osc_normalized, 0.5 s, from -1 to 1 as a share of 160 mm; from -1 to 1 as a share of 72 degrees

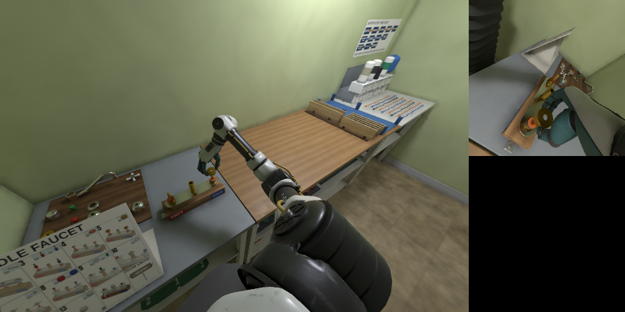R 453 -358 159, 0 0 -100, 23 97 0, 34, tips 15 22 124, 24 72 125, 6 71 125, -10 42 56, -22 42 51. Base. Head -48 42. Camera 48 -68 689, 50 -55 -67, -74 -67 0

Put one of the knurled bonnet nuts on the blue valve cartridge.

[0.000, -0.001, -0.134, -0.005, -0.004, 0.001, 0.60, 0.000, 0.000, 0.000, 0.000, 0.000, 0.000, 0.000, 0.000, 0.000, 0.000, 0.000, 0.000, 0.000, 0.000, 0.000, 0.000, 0.000, 0.000, 0.000, 0.000]
